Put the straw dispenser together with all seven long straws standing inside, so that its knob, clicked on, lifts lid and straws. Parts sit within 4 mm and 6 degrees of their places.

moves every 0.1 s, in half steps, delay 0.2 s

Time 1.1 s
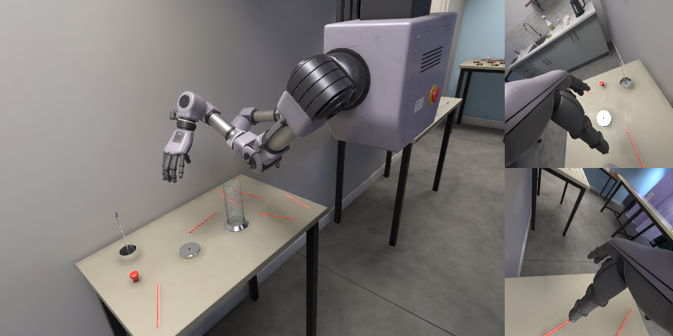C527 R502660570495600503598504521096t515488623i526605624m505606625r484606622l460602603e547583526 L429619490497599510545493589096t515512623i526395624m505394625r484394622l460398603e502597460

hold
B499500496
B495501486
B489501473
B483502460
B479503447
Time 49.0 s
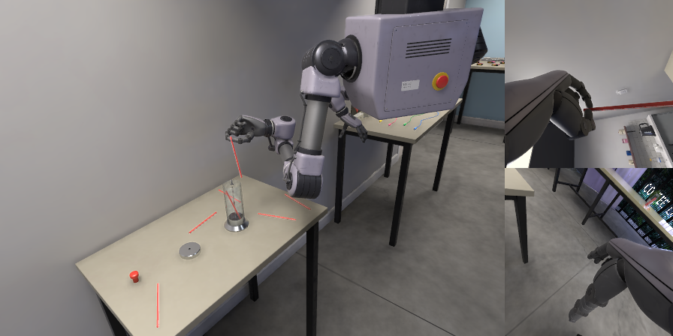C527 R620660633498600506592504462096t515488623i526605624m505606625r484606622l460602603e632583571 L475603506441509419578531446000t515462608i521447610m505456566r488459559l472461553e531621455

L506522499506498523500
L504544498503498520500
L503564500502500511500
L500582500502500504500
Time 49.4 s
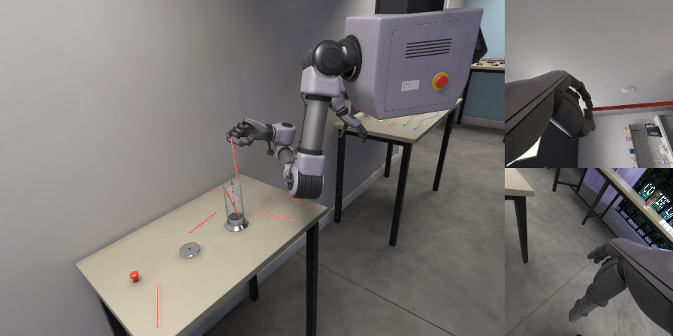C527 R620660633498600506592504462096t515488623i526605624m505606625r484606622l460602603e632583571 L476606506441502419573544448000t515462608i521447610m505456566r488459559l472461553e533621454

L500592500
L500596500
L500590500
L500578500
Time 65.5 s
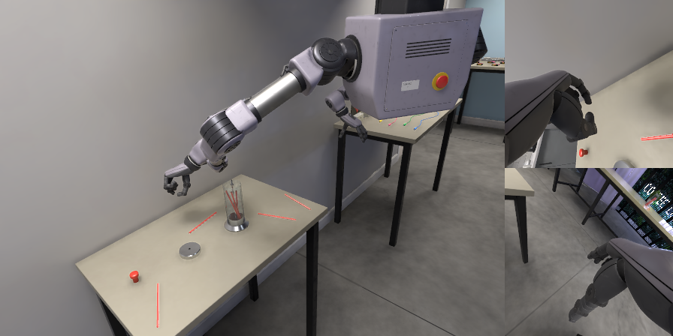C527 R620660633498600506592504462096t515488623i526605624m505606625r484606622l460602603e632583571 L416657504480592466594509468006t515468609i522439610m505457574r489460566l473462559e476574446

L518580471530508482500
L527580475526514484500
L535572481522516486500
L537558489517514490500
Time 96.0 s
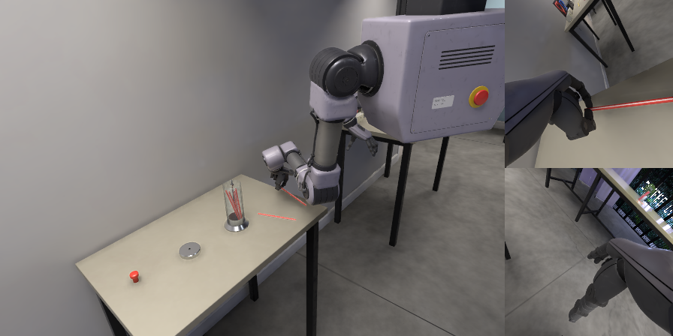C527 R618660592498600506592504462096t515488623i526605624m505606625r484606622l460602603e630583530 L518678548482598507458498409000t516463608i521447609m505456566r488458559l473461554e543625450

L452414457515480530500
L453418455515480530500
L453416455517480531500
L453418455515482530500
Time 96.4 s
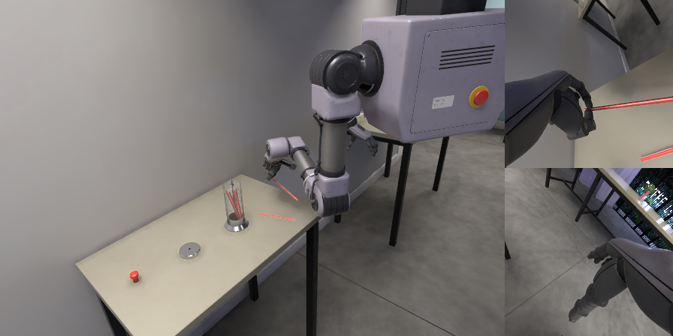C527 R618660592498600506592504462096t515488623i526605624m505606625r484606622l460602603e630583530 L506657538457589514472502404000t516463608i521447609m505456566r488458559l473461554e548626434

L456420455514482532500
L456418455514480532500
L459422454514480532500
L461426455513482534500
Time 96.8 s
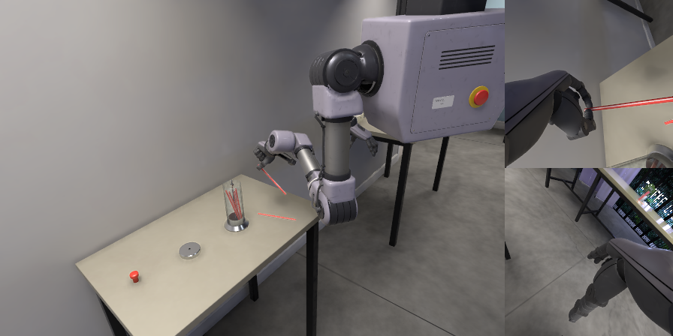C527 R618660592498600506592504462096t515488623i526605624m505606625r484606622l460602603e630583530 L495638528436575516484508402000t516463608i521447609m505456566r488458559l473461554e549625425

L463428455512482535500
L467434457510484534500
L465438459509484536500
L466446461509484536500
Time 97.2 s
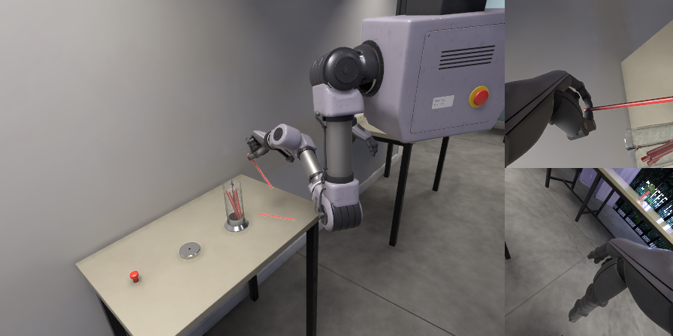C527 R618660592498600506592504462096t515488623i526605624m505606625r484606622l460602603e630583530 L487624519420559514494514401000t516463608i521447609m505456566r488458559l473461554e549624418

L470452467509484536500
L470460469509484536500
L469468471510484534500
L471476475510486531500
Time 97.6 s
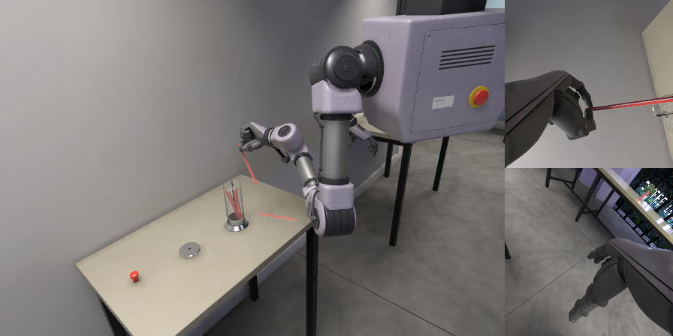C527 R618660592498600506592504462096t515488623i526605624m505606625r484606622l460602603e630583530 L480610511407535507501521402000t516463608i521447609m505456566r488458559l473461554e541621410

L477482481509490526500
L485490487507494517500
L490494493505496511500
L497498498i500503498l500500499
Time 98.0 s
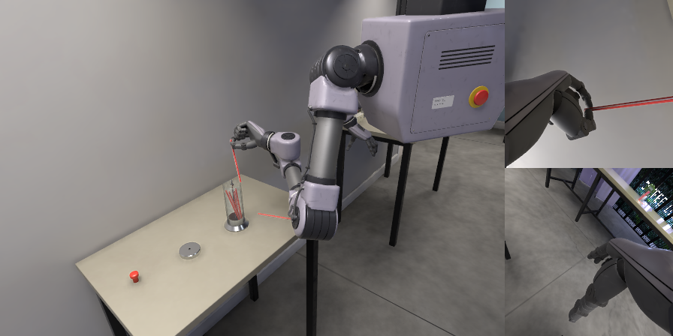C527 R618660592498600506592504462096t515488623i526605624m505606625r484606622l460602603e630583530 L474604505401514500504529404000t516463608i521447609m505456566r488458559l473461554e528617403

L500498500502498501500
L500500500
hold
hold
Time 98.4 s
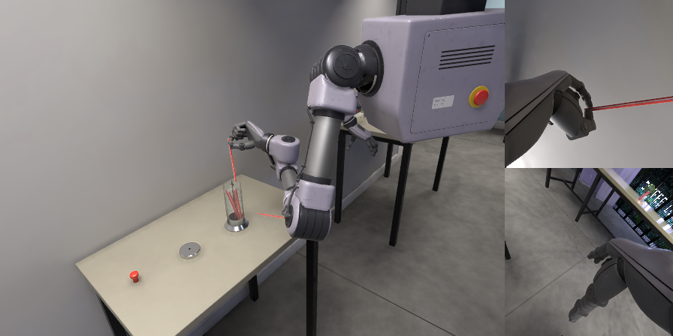C527 R618660592498600506592504462096t515488623i526605624m505606625r484606622l460602603e630583530 L472603504400509498505531405000t516463608i521447609m505456566r488458559l473461553e526616403

L501502498503500502500
L501504498508500506500
L501512496516500509500
L503524495518500510500
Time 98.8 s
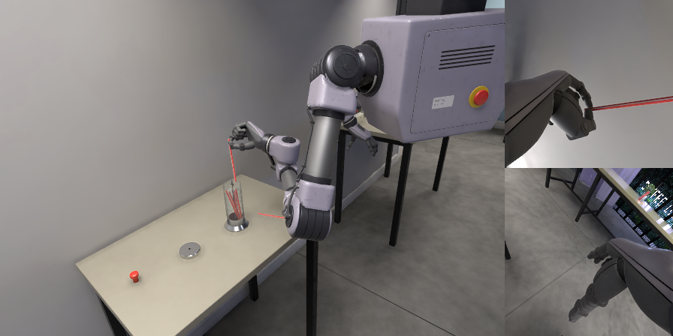C527 R618660592498600506592504462096t515488623i526605624m505606625r484606622l460602603e630583530 L473603504400508498505533406000t516463608i521447609m505456566r488458559l473461553e526616403

L502550497514498508500
L501570498508498503500
L500584500
L498590499
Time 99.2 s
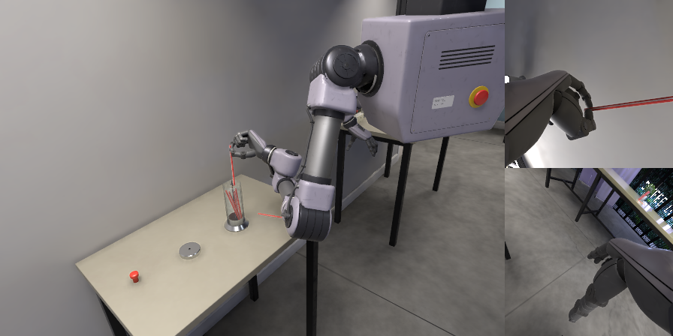C527 R618660592498600506592504462096t515488623i526605624m505606625r484606622l460602603e630583530 L473613503400502497503544410000t516463608i521447609m505456566r488458559l473461553e526616402

L500592500
L500590500
L500576500
L500564500t500498500
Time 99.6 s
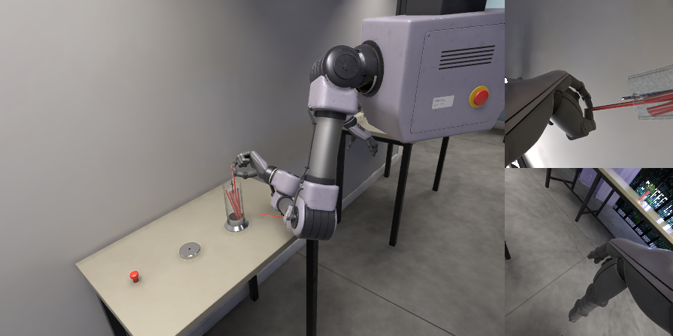C527 R618660592498600506592504462096t515488623i526605624m505606625r484606622l460602603e630583530 L473630503400501497503544410000t516463608i521447609m505456566r488458559l473461553e529617404

L499544502t500499500i500501500
L500524500t500501500i500499500
L500512500
Li500499500
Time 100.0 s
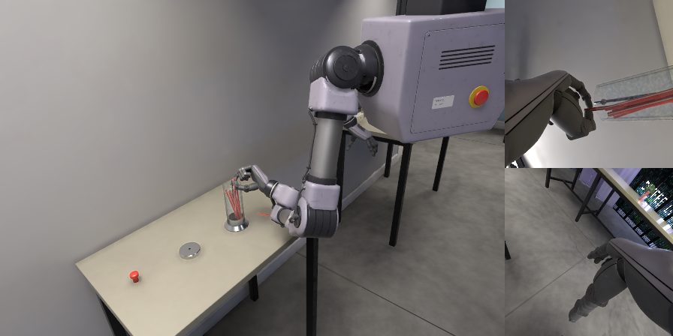C527 R618660592498600506592504462096t515488623i526605624m505606625r484606622l460602603e630583530 L473642503400502497503544410000t516463608i521447610m505456566r488458559l473461553e531619408

Lt500501500i500499500
Lt500503500i500497500
Lt500504500i500496500
Lt500503500i500495500m500500503r500501503l500501502
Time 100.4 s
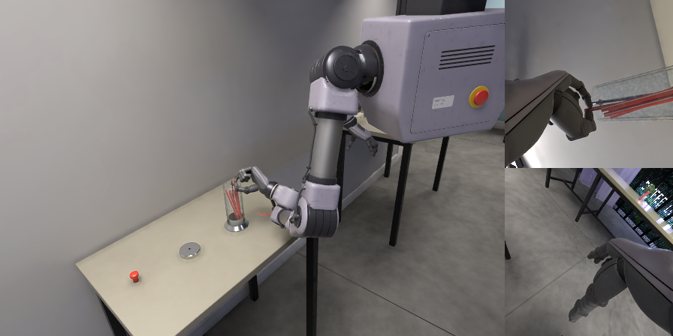C527 R618660592498600506592504462096t515488623i526605624m505606625r484606622l460602603e630583530 L473643503400502497503544410000t516465608i522445609m505456566r488458559l473461553e531619408

Lt500501500m500500505r500501505l500501504
Lm500500506r500501505l500501505
Lm500500505r500501504l500500504
hold
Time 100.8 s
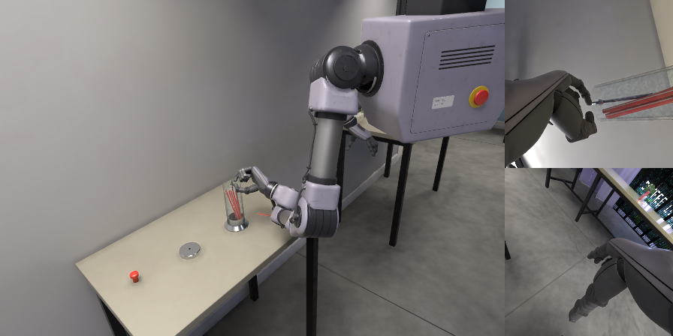C527 R618660592498600506592504462096t515488623i526605624m505606625r484606622l460602603e630583530 L473643503400502497503544410004t515467608i522440609m505457571r489460563l473462557e531619408

Lr500500502
Ll500500501
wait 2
L500492500t500502500i500498500
L500484500
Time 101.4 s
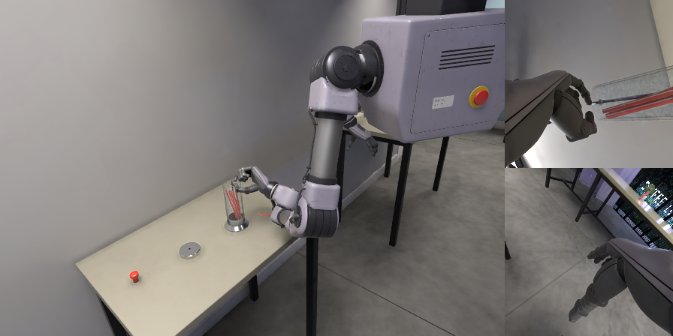C527 R618660592498600506592504462096t515488623i526605624m505606625r484606622l460602603e630583530 L473643503400502497503544410004t516467608i522440609m505457574r489460566l473462559e531619408

L506480502499500494500
L512478504496498488500
L521480508494496481500
L528488512491496474500
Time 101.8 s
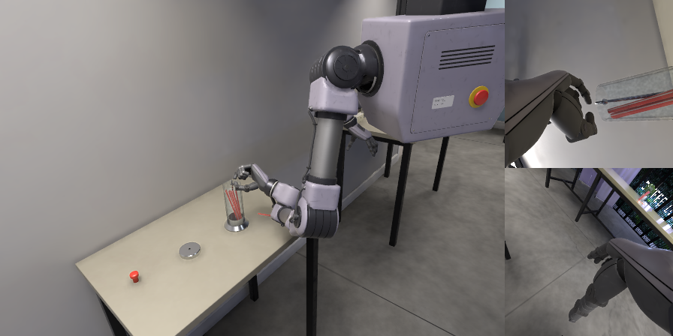C527 R618660592498600506592504462096t515488623i526605624m505606625r484606622l460602603e630583530 L473640503400504497504544410007t515469608i522438610m505457574r489460566l473462560e532619407

L531498515492498470500
L532504517491500467500
L529508518493500465500
L526512518494502464500
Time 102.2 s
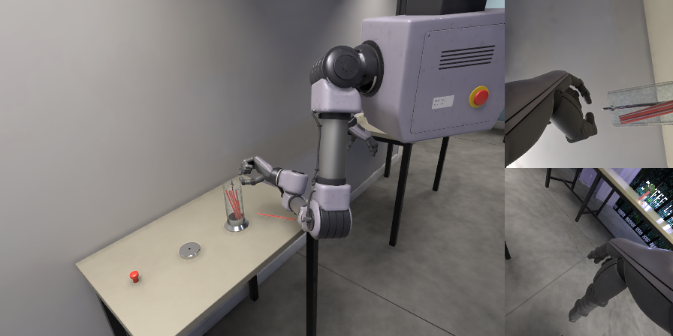C527 R618660592498600506592504462096t515488623i526605624m505606625r484606622l460602603e630583530 L479638505403522494514537408007t515469608i522438610m505457574r489460566l473462560e540620407

L521520519493504465500
L518528520493506465500
L517536521494506464500
L514544522494506464500
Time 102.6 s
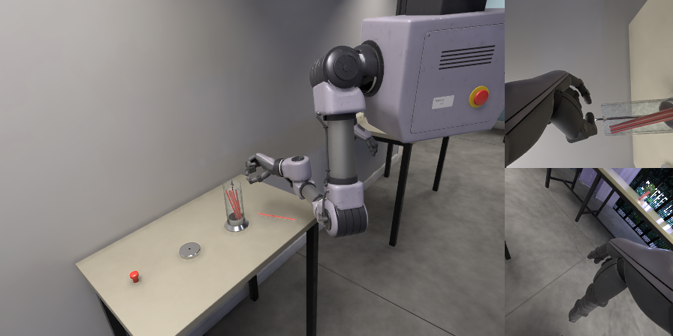C527 R618660592498600506592504462096t515488623i526605624m505606625r484606622l460602603e630583530 L485642509411546494521527406007t515469608i522438610m505457574r489460566l473462560e550622411

L512552521493506465500
L509556521493508465500
L508558520491508464500
L508562520491508464500
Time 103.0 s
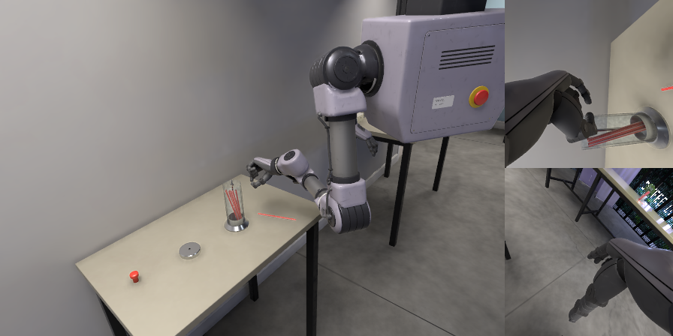C527 R618660592498600506592504462096t515488623i526605624m505606625r484606622l460602603e630583530 L488652514426567494522516404007t515469608i522438610m505457574r489460566l473462560e553623417

L507562517493508465500
L507562515491508464500
L504558512491508464500
L504554512494508464500
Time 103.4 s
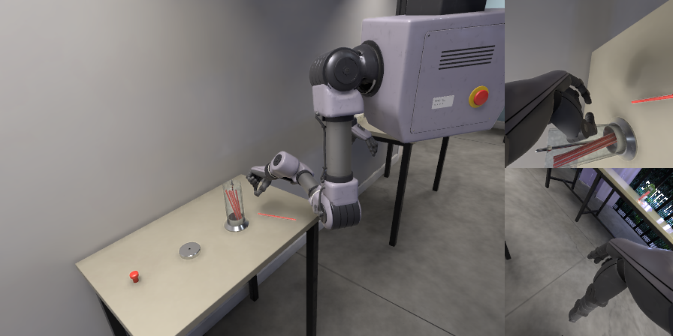C527 R618660592498600506592504462096t515488623i526605624m505606625r484606622l460602603e630583530 L491668518448585493518503402007t515469608i522438610m505457574r489460566l473462560e546625423

L503552510492506463500
L500546507493506465500
L498534506495506469500
L498526503497504473500
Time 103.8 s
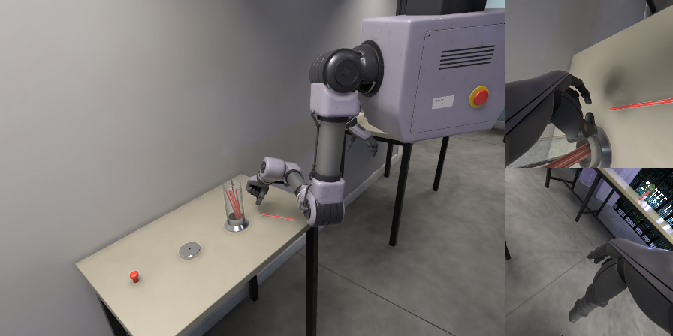C527 R618660592498600506592504462096t515488623i526605624m505606625r484606622l460602603e630583530 L493680521471595490512493401007t515469608i522438610m505457574r489460566l473462560e536624428

L499516502497502480500
L499510502498502489500
hold
hold
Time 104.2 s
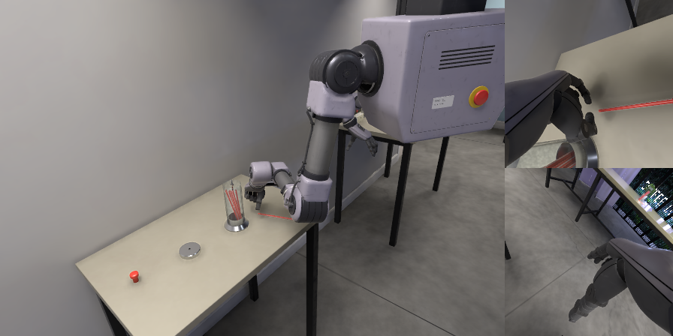C527 R618660592498600506592504462096t515488623i526605624m505606625r484606622l460602603e630583530 L493685521486598487508488401007t515469608i522438610m505457574r489460566l473462560e530624429

hold
hold
hold
L504510498
L510522497
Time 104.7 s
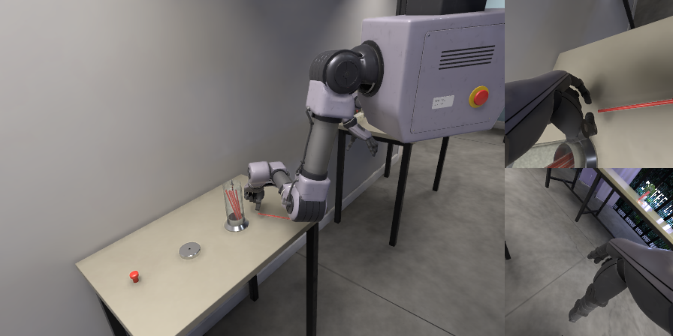C527 R618660592498600506592504462096t515488623i526605624m505606625r484606622l460602603e630583530 L493685521488598487507488401007t515469608i522438610m505457574r489460566l473462560e529623430

L511534495
L510538497t500497500i500502500
L504532498t500494500i500505500
L503520500
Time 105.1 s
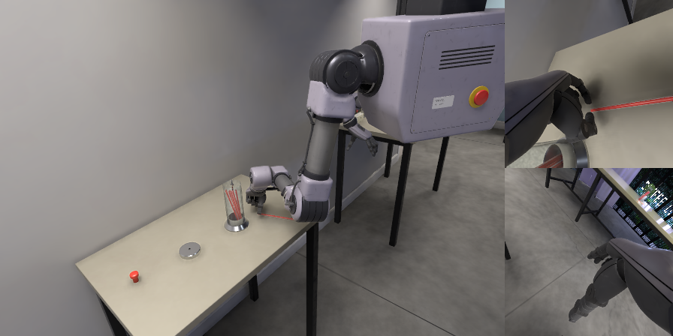C527 R618660592498600506592504462096t515488623i526605624m505606625r484606622l460602603e630583530 L495692521488598487507488401006t515469608i522438610m505457574r489460566l473462560e531624430

Li500505500
L501506496i500504501
Lt500498501i500504501
Lt500501500i500501501
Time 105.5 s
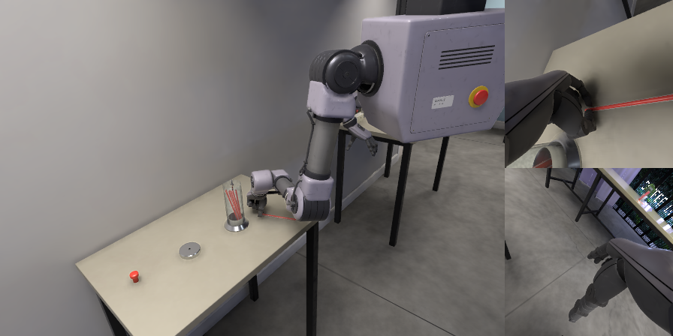C527 R618660592498600506592504462096t515488623i526605624m505606625r484606622l460602603e630583530 L495694521488598488507489401000t515463608i522444609m505457574r489460566l473462560e532624431

L501506496498500499500t500499499i500500499r500500499l500500499
Lt501498498i500501499m500500497r500500497l500500497
Lt501496498i500502499
Lm500500497r500500497
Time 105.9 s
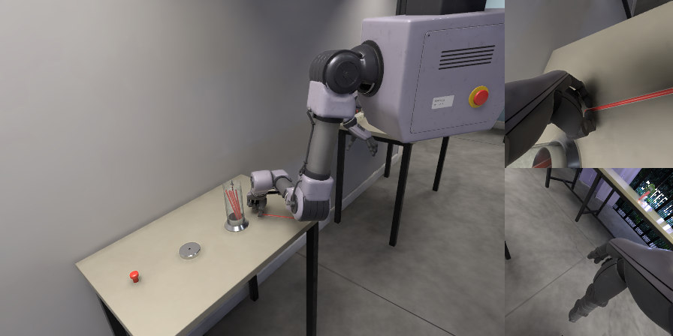C527 R618660592498600506592504462096t515488623i526605624m505606625r484606622l460602603e630583530 L495694521488599488507489401000t515464608i521446608m505457574r489460566l473462559e532624431

Lt500498499m500500497r500500497l500500498
Lm500500497l500500498
L501502496m500500497r500499497
L501494496499500502500m500500497l500499498
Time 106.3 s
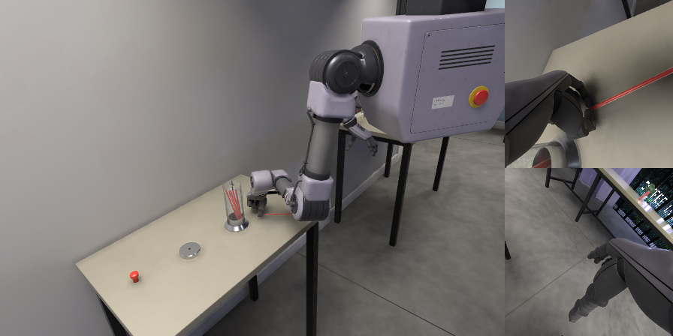C527 R618660592498600506592504462096t515488623i526605624m505606625r484606622l460602603e630583530 L495694521488599488507489401000t515463607i521447608m505456569r489460561l473462556e532624431

L499482494499500504500
L496460495500498510500
L494440491500496517500
L492422490502494526500t501499500i500501500m500500501
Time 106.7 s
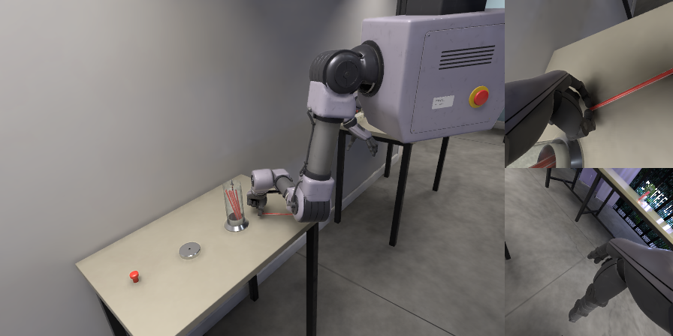C527 R618660592498600506592504462096t515488623i526605624m505606625r484606622l460602603e630583530 L494690520485598487508489401000t515463607i521447609m505456566r488459559l473461554e532624429

L490410486503492531500t501498500
L486406485505490535500i500502499
L483404486505490535500t500497499i500503498
L484406484505490535500
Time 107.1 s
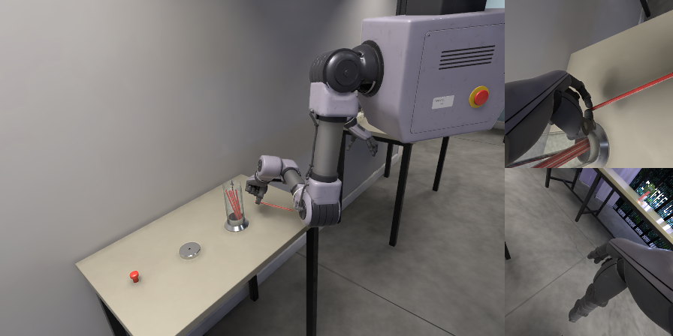C527 R618660592498600506592504462096t515488623i526605624m505606625r484606622l460602603e630583530 L492674518468594488514493401000t516463608i521446609m505456567r488459559l473461554e536624425

L483404483506490536500m500500499
L482406480506490536500i500503499
L482408480505490535500
L482410480504490537500
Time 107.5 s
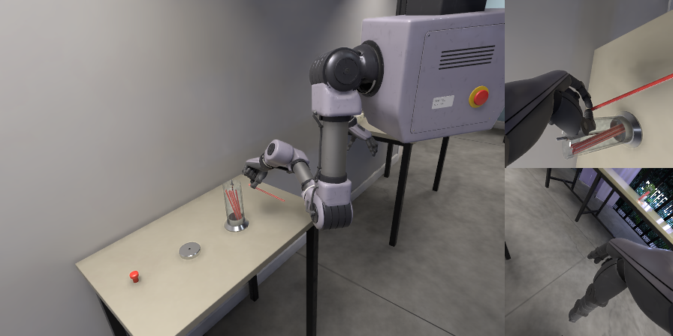C527 R618660592498600506592504462096t515488623i526605624m505606625r484606622l460602603e630583530 L488653514445583489522502403000t515463608i521447609m505456567r488459559l473461554e543624421

L482414480502490538500
L484420481501490537500
L484422481499490536500
L484428484499490536500
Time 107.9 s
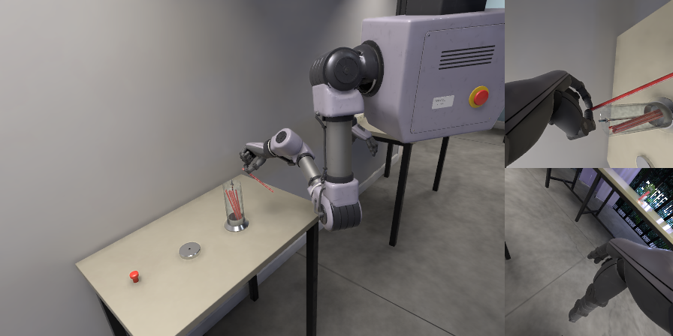C527 R618660592498600506592504462096t515488623i526605624m505606625r484606622l460602603e630583530 L483633510426566487528512405000t515463608i521447609m505456566r488459559l473461554e549624420

L484432484498490538500
L484442489498490538500
L484448491498490535500
L482454495498490535500
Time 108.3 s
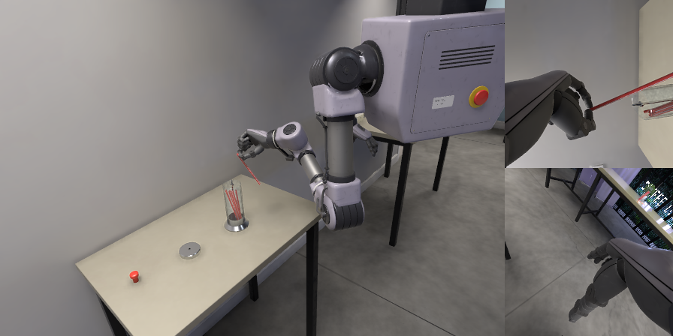C527 R618660592498600506592504462096t515488623i526605624m505606625r484606622l460602603e630583530 L479616506412544480530519407000t515463608i521447609m505456566r488459559l473461554e550624420

L481460496499492536500t501498500m500500501
L482470497501494533500l500500501
L486478500502494528500r500500501
L490486500502496518500m500500501
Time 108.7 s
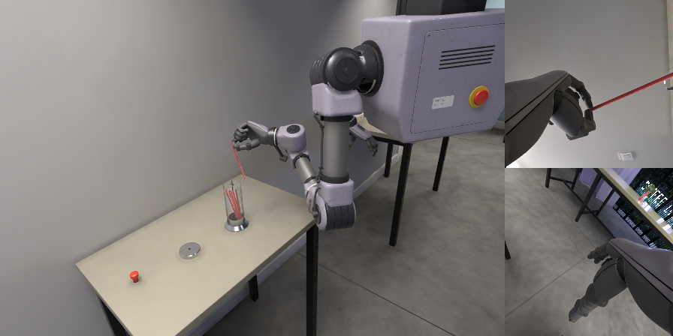C527 R618660592498600506592504462096t515488623i526605624m505606625r484606622l460602603e630583530 L475606504405520474531527409000t515463608i521447609m505456567r488459559l473461554e545624420

L494492501500498510500
hold
hold
hold
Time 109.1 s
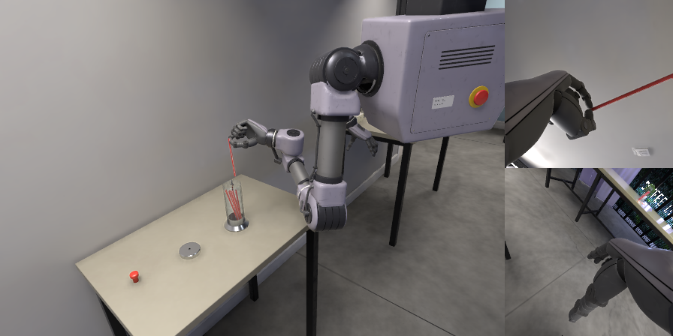C527 R618660592498600506592504462096t515488623i526605624m505606625r484606622l460602603e630583530 L473603504404509472529531410000t515463609i521447609m505456568r488459560l473461555e539624419

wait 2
L500500500496500502500
L501504498490500503500
L501516498485502504500
L504530498482502505500
L504554498485500504500
